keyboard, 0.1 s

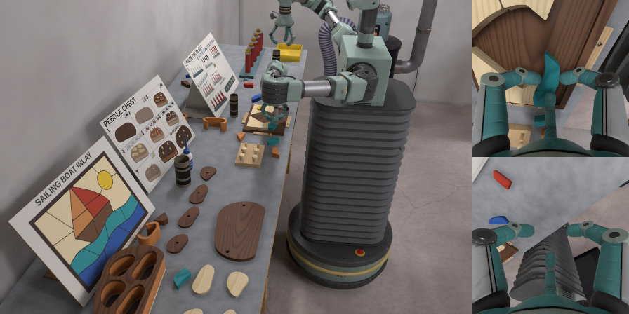R 236 757 2168, 0 100 0, 99 0 15, 55, tips 0 -35 137, 31 18 137, -31 18 137. L 171 955 1723, 1 100 1, 86 -2 52, 32, tips 0 24 133, 21 -12 133, -20 -12 133. Base. Camera 981, 0 55 83, 100 0 0

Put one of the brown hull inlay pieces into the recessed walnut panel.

L> r3
